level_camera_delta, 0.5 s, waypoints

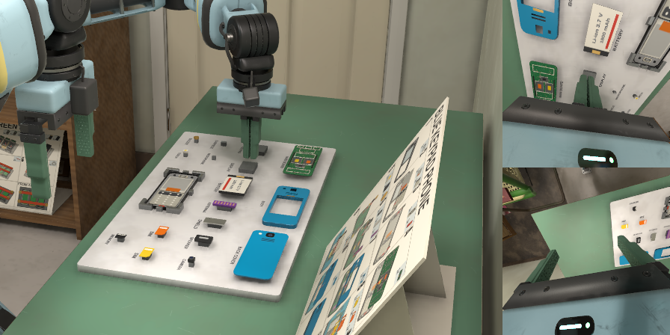R -223 449 920, 0 100 0, 25 0 97, 110. L 8 613 1329, 0 100 0, -97 0 25, 2. Base. Camera 1468, 1 44 90, 100 -1 0

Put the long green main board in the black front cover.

L560500530500500500559 B500500500
